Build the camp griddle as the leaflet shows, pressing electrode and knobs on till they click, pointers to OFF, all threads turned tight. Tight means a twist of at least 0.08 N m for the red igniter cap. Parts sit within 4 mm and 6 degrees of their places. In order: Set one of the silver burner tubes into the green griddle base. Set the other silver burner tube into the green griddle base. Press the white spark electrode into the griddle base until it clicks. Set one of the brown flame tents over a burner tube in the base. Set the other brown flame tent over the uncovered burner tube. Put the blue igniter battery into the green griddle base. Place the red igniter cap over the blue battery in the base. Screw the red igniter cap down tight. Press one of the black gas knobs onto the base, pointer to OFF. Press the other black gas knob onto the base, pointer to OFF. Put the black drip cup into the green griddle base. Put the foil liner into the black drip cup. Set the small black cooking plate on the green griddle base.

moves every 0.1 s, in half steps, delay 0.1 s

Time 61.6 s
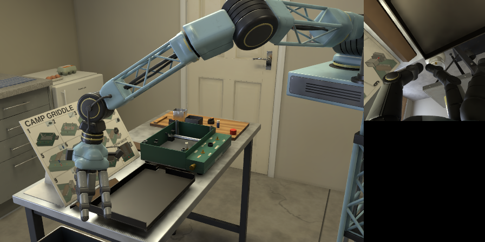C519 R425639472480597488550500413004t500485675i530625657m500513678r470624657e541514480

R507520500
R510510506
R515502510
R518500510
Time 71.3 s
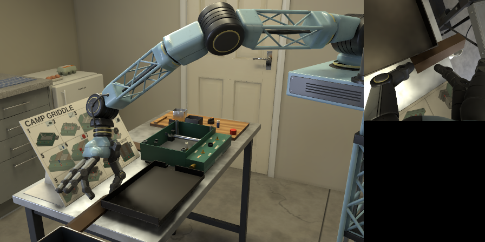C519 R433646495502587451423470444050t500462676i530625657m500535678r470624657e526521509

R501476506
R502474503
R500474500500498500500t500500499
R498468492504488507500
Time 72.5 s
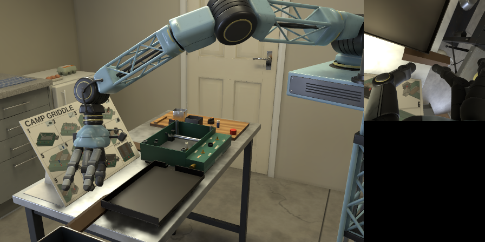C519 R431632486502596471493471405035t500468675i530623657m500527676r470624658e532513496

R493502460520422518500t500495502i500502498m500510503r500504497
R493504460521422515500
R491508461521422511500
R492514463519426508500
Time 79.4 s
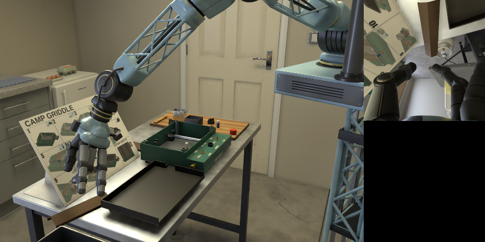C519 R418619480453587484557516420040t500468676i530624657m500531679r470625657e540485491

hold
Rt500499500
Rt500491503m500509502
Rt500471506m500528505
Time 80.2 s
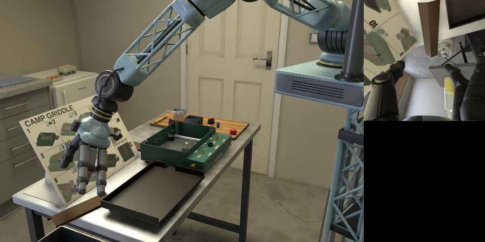C519 R418619480453587484557516420119t500429682i530624657m500571683r470625657e540485491

Rt500489496
hold
Rt500497498m500501500
R500494500t500500499
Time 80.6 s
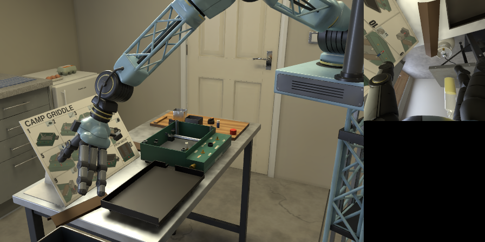C519 R418619480453587484557516420152t500408677i530624657m500590678r470625657e540485491

R500490500
R501482502
R501476502
R501472502
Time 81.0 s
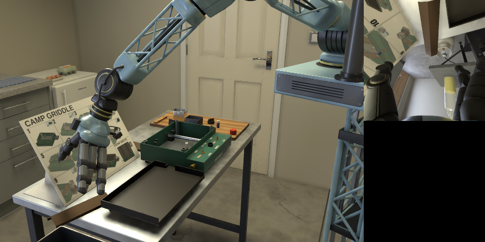C519 R418617480453587484557516420152t500408676i530624657m500590678r470625657e540484491

R501474502501500502500
R503482501500498504500
R503490501500496504500
R503502505504492500500
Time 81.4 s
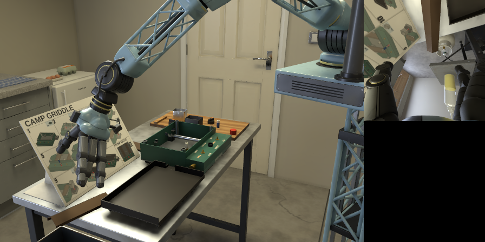C519 R418612480452586484558517420152t500408676i530624657m500590678r470625657e542480491

R503514505508490493500t500502500m500498500
R501522502511492487500t500506500m500495500
R499522503511494479500t500509500m500492500
R498522501512496477500t500510500m500490500
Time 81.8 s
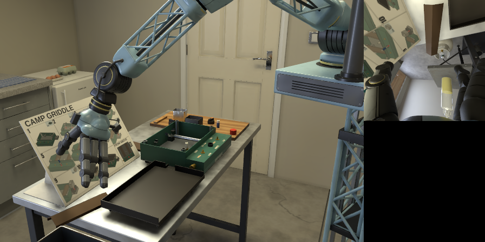C519 R418614481457589485563518424152t500411676i530624657m500588678r470625657e542484489

R498524504511496475500t500510500m500489500
R498526501511496475500t500508500m500489500
R498528501509496476500t500507500m500489500
R498532501509498476500t500506500m500489500
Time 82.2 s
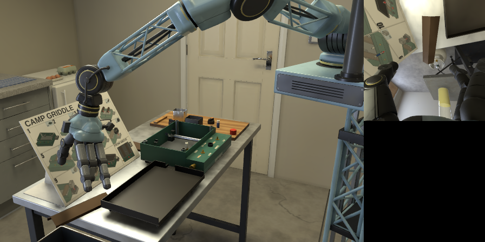C519 R419620481474596491568512428129t500422676i530624657m500574678r470625657e538498486

R498536504510498478500t500506500m500489500
R498538501508498479500t500507500m500489500
R497536499506498483500t500508500m500489500
R498532501504498488500t500508500m500489500
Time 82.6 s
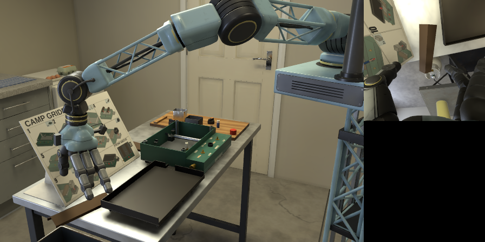C519 R419627481491600498571505430109t500429677i530624657m500561678r470625657e532514490

R501530502502500492500t500508500m500489500
R502526499501500495500t500509499m500488495
R500520500t500509499m500490492
R499514503499500498500t500509500m500496496
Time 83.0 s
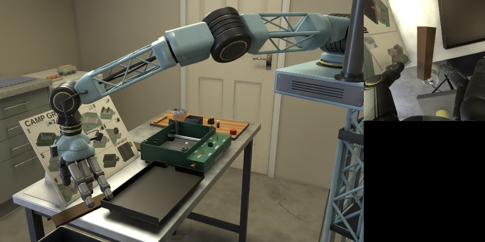C519 R419634481499600500572501430087t500438676i530624657m500548677r470625657e528525495

R499506503499500498500t500509500m500498497
R501504502t500509499
Rt500510494m500499498
Rt500502500m500496498r500499500
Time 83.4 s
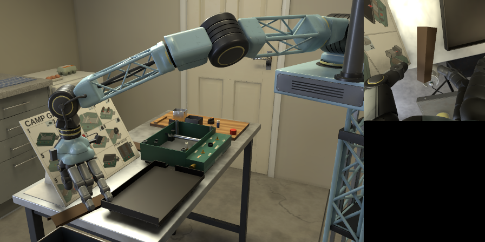C519 R419636481500600500572500430071t500448676i530624657m500542672r470625657e527528496

R500498500t500511500i500497502m500484496r500497503
R500500500t500503497i500500499m500501500r500500499
R502508499t500507498i500500499m500495499r500502498
R503518501t500512497i500495504m500488497r500499500
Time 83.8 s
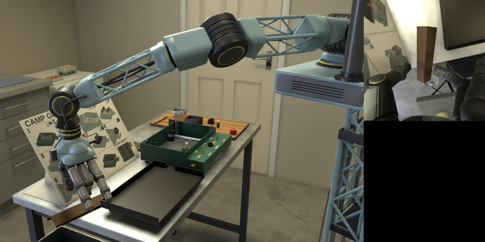C519 R419636481500600500572500431053t500456674i530622659m500532669r470621660e527528496

R503532501t500498497i500502499m500506501r500504496
R503544501t500497497i500502499r500503497
R503548501t500494497r500503497
R501542502i500501499r500503497
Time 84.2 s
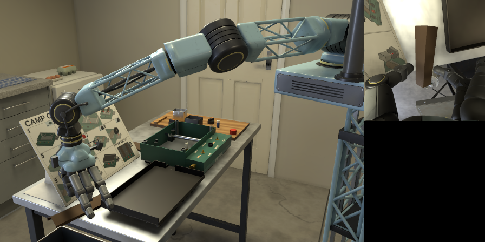C519 R419643481500600500572500430053t500460670i530624658m500536670r470618663e527533497

R501528502r500503497
R501516502r500505496
R500504500t500499500
hold
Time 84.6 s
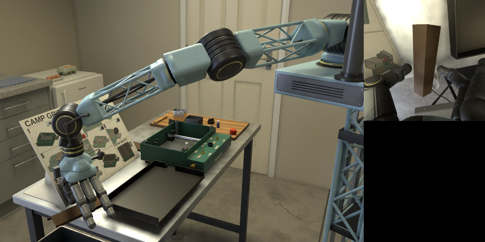C519 R419650481500600500572500431061t500457668i530625657m500541671r470616664e526539499

Rr500505496
Rr500504496
R500500500t500502497m500498497
R500506500t500505492m500495492r500503497
R501512502t500508490m500492490
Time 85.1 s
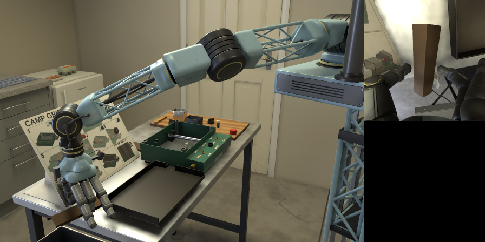C519 R419650481500600500572500431061t500457668i530625657m500541670r470621660e526539499

R501514502t500510492m500491493
R500510500m500496496
Rt500504499m500502501
R500502500t500497507i500498502m500497499r500503497
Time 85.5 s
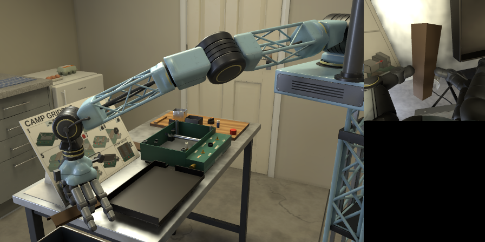C519 R419652481500600500572500431044t500466658i530625657m500533661r470621661e526541500

R502500499t500495508i500495504m500495499r500501499
Ri500494505r500499500
R502502499m500496499r500499500
Rt500502500i500494504m500494498
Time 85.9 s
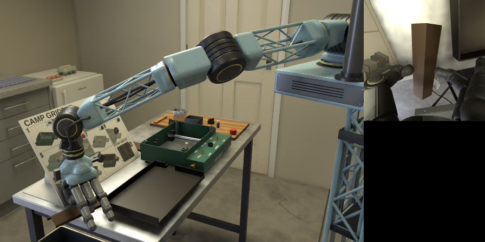C519 R419652481499600500572501431047t500462664i530620661m500533661r470618663e526541499

R501498502t500506493i500494505r500502498
Rt500507493i500493505m500493498r500503498
R500496500i500493505m500492498r500502498
Ri500495503r500502499
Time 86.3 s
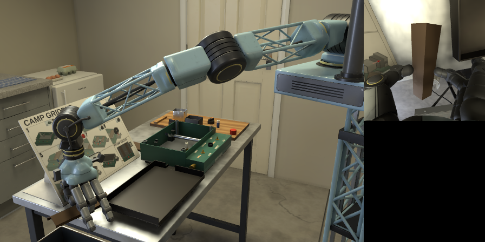C519 R419652481500600500572500431045t500464661i530614665m500532661r470613667e526540499

R500496500i500495503m500491497
R500494500t500506497i500495503m500490496r500501499
R500492500i500495503m500489496r500499500
R501492502t500508497i500494503m500488496r500497502
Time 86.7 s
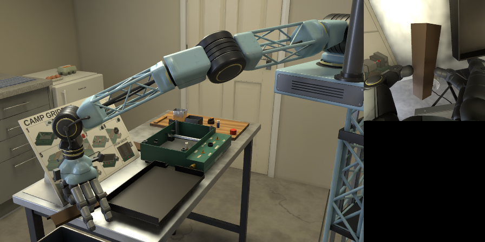C519 R419651481500600500572500431046t500463660i530608669m500532661r470614666e526540499

R501486502i500494503r500494504
R503476501t500509496i500495503m500487495r500492505
R506456506i500495503m500486494e502452487
R511438514502504499500i500495502r500494504
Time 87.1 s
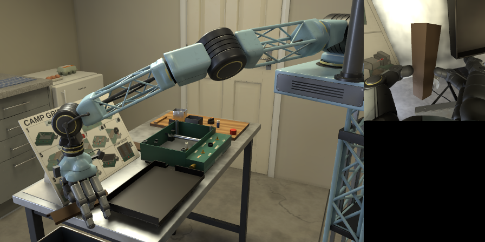C519 R419649481500600500572500431046t500463660i530601673m500532661r470608670e526537498

R524436532502514499500i500496502r500494503
R538442547500520500500
R548450565500526500500
R558458577502530499500i500498501r500496502
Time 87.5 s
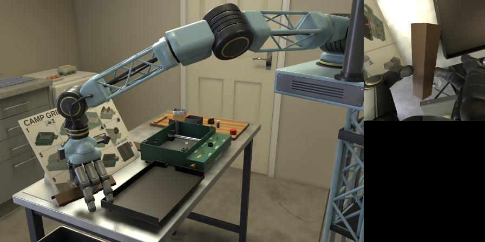C519 R424636487499600500566500425046t500463660i530596675m500532661r470600674e530519492

R565466589502536499500
R570470593501538497500r500496502e525420495
R575474602501540497500e521424504
R574478605502542499500e519434505
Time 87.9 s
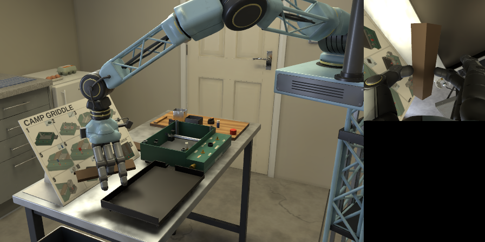C519 R437629505499600500545500411046t500463660i530595676m500532661r470597676e536500488

R576480604502542499500e517440509
R576484604502542499500
R575486606501542497500
R576488604501542497500
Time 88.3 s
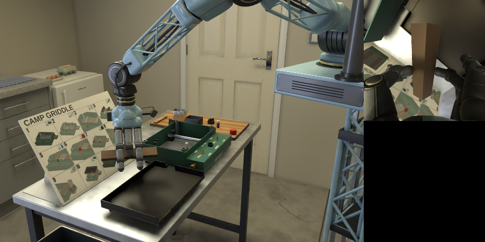C519 R454625527499600500515500401046t500463660i530595676m500532661r470596676e540486490

R574490605502542499500
R576494604502542499500
R573498603501542497500
R571502600501540497500
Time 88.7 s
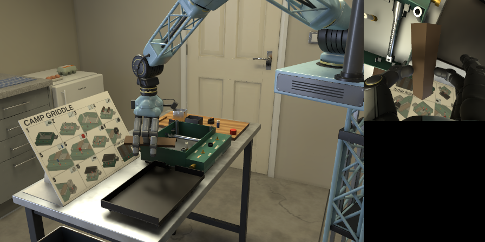C519 R470623549499600500484500401046t500463660i530595676m500532661r470596676e540478496

R564506588502534499500
R550514568502526499500
R534518545502518499500
R517518525502510499500
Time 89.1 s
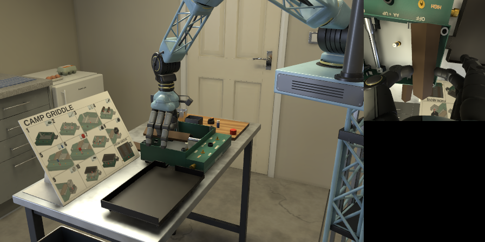C519 R484625567500600500459500409046t500463660i530595676m500532661r470596676e538475503

R507512508
R502506503
hold
R500498500
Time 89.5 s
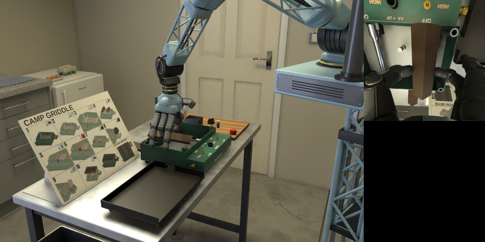C519 R487628571500600501455501411046t500463660i530595676m500532661r470596676e536477505

hold
hold
R500506500497502499500
R498516501
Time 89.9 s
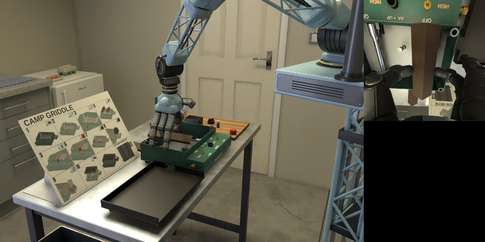C519 R487628571500600501455501411046t500463660i530595676m500532661r470596676e536477504

R499528503498500501500
R500538500
R502538499
R501530502
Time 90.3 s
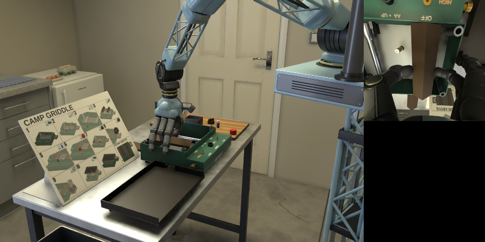C519 R486633571500600499454499411046t500463660i530595676m500532661r470596676e533480506

R501518502
R500510500
hold
hold
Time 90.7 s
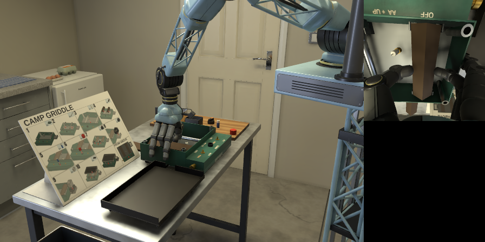C519 R486638571500600499454499411046t500463660i530595676m500532661r470596676e531484507

hold
Rt500507497m500489496r500499500
Rt500502499m500496499
Rt500500501m500501500r500501500
Rt500499501r500501500
R502496499m500502500
Rt500497504i500507497m500504501r500506497
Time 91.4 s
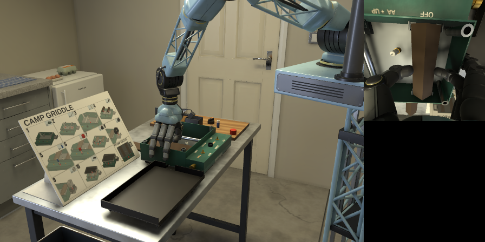C519 R486638571500600499454499411046t500463660i530595676m500532661r470596676e531484507

R501492502t500498503i500517491m500504502r500516491
R501486502t500499501i500519489r500517490
R500474500t500501498i500515490r500515490
R502468499i500513491r500512491
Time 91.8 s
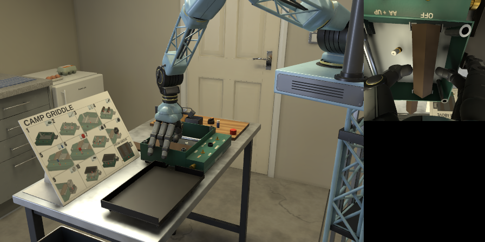C519 R486636571500600499454499411053t500460663i530608669m500536663r470609669e532482507

R501470502i500510492r500511492
R501476502i500508494r500508493
R501486502i500505496r500505496
R500494500r500503497
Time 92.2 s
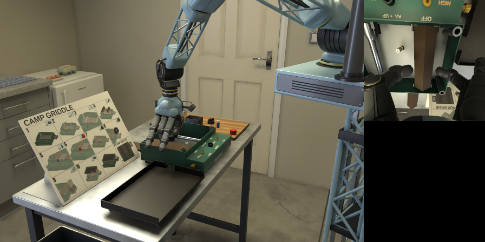C519 R486630571500600499454499411052t500462661i530622660m500537663r470622659e534478506

Ri500501499
hold
R502498499
R502488499i500502498
